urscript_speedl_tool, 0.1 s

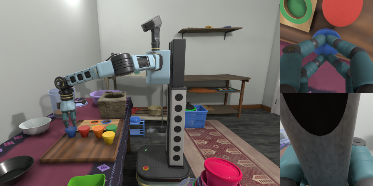R -333 29 1459, -96 5 -26, -26 0 97, 0, tips 19 12 115, 19 -17 84, -19 -20 80, -19 10 103. L -371 319 697, 0 100 0, 35 0 -94, 0, tips 18 5 132, 19 -8 132, -19 -6 132, -19 8 132. Base. Camera 1106, 0 22 97, 100 2 0

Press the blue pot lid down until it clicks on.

speedl(in_tool([0.000, 0.000, 0.000, 0.00, 0.00, 0.00]), a=5) # right
rq_move(255) # right
set_thumb([0.000, 0.000, 0.000]) # right
set_index([0.000, 0.000, 0.000]) # right
set_middle([0.000, 0.000, 0.000]) # right
set_ring([0.000, 0.000, 0.000]) # right
speedl(in_tool([0.005, 0.000, 0.072, 0.00, 0.00, 0.00]), a=5) # left
rq_move(255) # left
set_thumb([0.000, -0.028, -0.013]) # left
set_index([0.000, 0.039, -0.018]) # left
set_middle([0.000, 0.030, -0.018]) # left
set_ring([0.000, -0.041, -0.018]) # left
set_base([0.000, 0.000, 0.00])
